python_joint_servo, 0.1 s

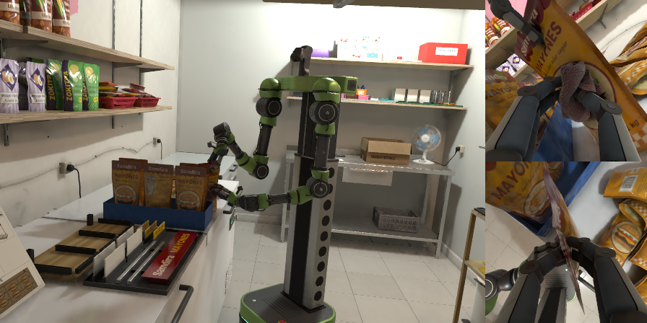R joints 5 1 138 47 -112 102, 467 -176 1080, 42 1 -91, 3 -100 0, 0, tips 0 -2 145, 12 9 148, -12 9 148. L joints -29 -7 87 84 -51 -52, 458 -147 975, 56 -76 33, -42 -60 -68, 1, tips 0 12 145, 12 -6 147, -12 -6 147. Torso joints 680. Base. Camera 1457 1576 1477, -55 -82 -17, -83 55 6
right.servo_j([0.095, 0.013, 2.417, 0.814, -1.948, 1.787])
right.gripper.move(0.000)
right.move_thumb(0.000, -0.002, 0.145)
right.move_index(0.012, 0.009, 0.148)
right.move_middle(-0.012, 0.009, 0.148)
left.servo_j([-0.504, -0.124, 1.525, 1.468, -0.887, -0.907])
left.gripper.move(0.001)
left.move_thumb(0.000, 0.012, 0.145)
left.move_index(0.012, -0.006, 0.147)
left.move_middle(-0.012, -0.006, 0.147)
torso.move(0.680)
base.move(0.000, 0.000, 0.000)

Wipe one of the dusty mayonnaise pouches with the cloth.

right.servo_j([0.094, 0.016, 2.416, 0.815, -1.949, 1.790])
right.move_thumb(0.000, 0.016, 0.135)
right.move_index(0.012, -0.009, 0.140)
right.move_middle(-0.012, -0.009, 0.140)
left.servo_j([-0.477, -0.052, 1.267, 1.601, -0.926, -1.143])
left.gripper.move(0.000)
left.move_thumb(0.000, -0.010, 0.134)
left.move_index(0.012, 0.013, 0.137)
left.move_middle(-0.012, 0.013, 0.138)
